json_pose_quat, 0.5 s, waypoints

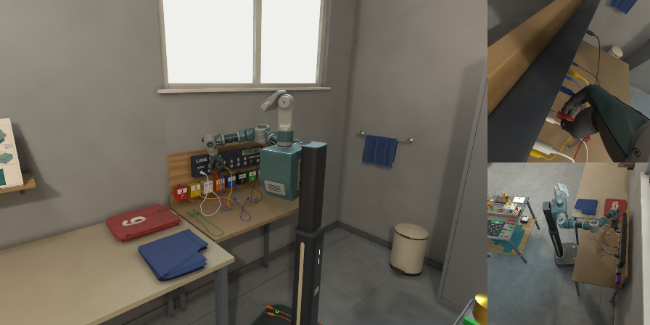R 651 -145 1012, 29 18 -94, -27 -93 -26, 9, tips 15 33 124, 24 56 126, 7 58 125, -10 43 55, -22 42 50. Base. Camera -601 1145 1556, 59 -76 -26, -79 -61 0
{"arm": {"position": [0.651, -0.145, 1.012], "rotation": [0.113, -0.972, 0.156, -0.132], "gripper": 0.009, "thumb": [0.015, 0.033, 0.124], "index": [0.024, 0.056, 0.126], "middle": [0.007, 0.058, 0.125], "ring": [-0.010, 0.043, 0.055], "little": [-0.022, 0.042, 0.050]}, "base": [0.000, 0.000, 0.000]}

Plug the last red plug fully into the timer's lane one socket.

{"arm": {"position": [0.656, -0.146, 1.012], "rotation": [0.113, -0.972, 0.156, -0.134], "gripper": 0.000, "thumb": [0.018, 0.049, 0.119], "index": [0.022, 0.047, 0.122], "middle": [0.006, 0.052, 0.122], "ring": [-0.011, 0.043, 0.055], "little": [-0.021, 0.041, 0.051]}, "base": [0.000, 0.000, -0.001]}
